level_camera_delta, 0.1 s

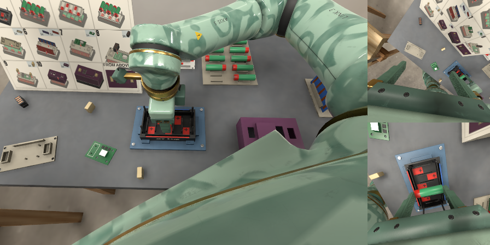R -42 398 232, 0 100 6, 1 -6 100, 69. L -360 154 231, 0 100 0, 88 0 48, 110. Base. Head -29 62. Camera 472, 0 88 47, 100 0 0

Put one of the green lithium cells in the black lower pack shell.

R500508500500500499491 L500500500 B500500500
